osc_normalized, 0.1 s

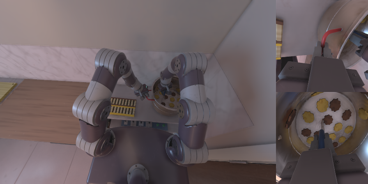R 478 -174 925, 3 -16 -99, 42 -89 16, 18. L 422 -30 947, 11 -49 -87, 16 -85 50, 9. Base. Camera 14 5 1612, 55 5 -84, 9 -100 0

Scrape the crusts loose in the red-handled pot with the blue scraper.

[0.006, 0.027, 0.001, 0.001, 0.006, -0.178, 1.00, -0.002, 0.001, 0.001, 0.000, 0.000, 0.000, 1.00, 0.000, 0.000, 0.000]
